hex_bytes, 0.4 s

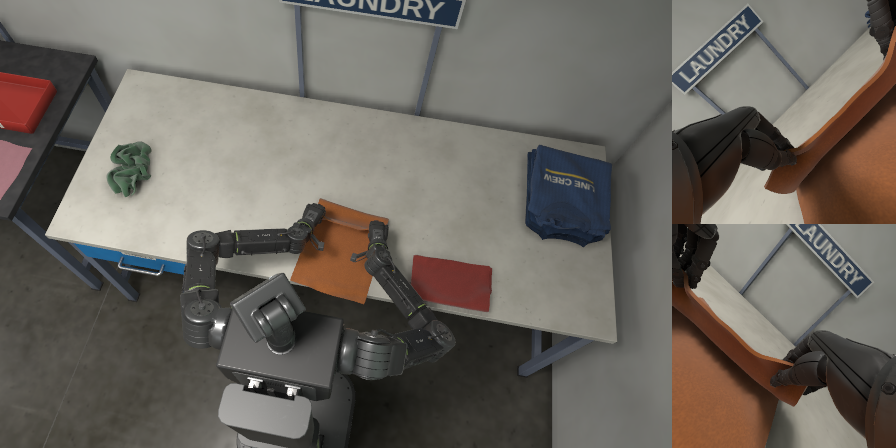R 162 1597 788, 3 88 48, 5 -48 88, 0, tips 14 33 106, 19 47 107, 4 44 107, -11 38 103, -23 40 92. L -15 1596 845, 20 88 44, -37 48 -80, 0, tips 12 -32 106, 17 -42 106, 3 -41 107, -11 -38 102, -23 -40 92. Base. Camera 2467, 2 89 45, 100 -2 0

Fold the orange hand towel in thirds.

83B68A8587387F87FCFE580080080080080080080080080080080080080080080082E9758538E380C7FDFFF800800800800800800800800800800800800800800800800800800
